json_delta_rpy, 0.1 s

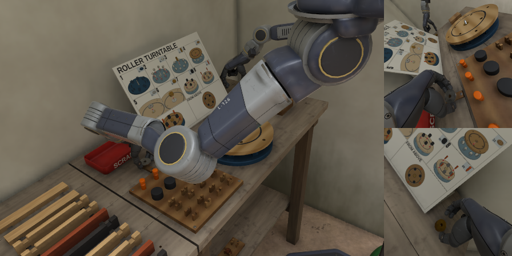R 626 -276 842, 0 0 -100, 91 41 0, 44, tips 15 17 125, 24 76 125, 6 76 125, -10 41 66, -21 39 60. L 555 280 831, 0 0 -100, -21 98 0, 29, tips 15 -23 125, 24 -67 125, 7 -67 125, -10 -41 60, -22 -40 54. Base. Camera -106 714 1413, 61 -59 -53, -74 -67 -9

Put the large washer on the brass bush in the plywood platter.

{"left": {"position": {"x": 0.0, "y": -1.7, "z": 12.5}, "grip": 0.15}}
